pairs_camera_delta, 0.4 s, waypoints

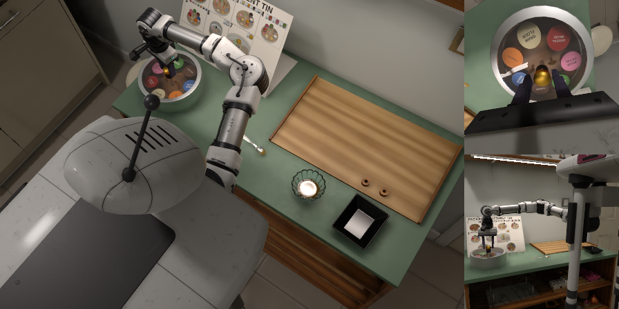R -215 -285 1501, 9 44 90, -70 -61 37, 41. Base. Camera 1312, -9 -44 -89

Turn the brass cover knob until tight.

position x=-2 y=-12 z=-23 grip=+29 | base forward=+0 left=+0 turn_left=+0.0
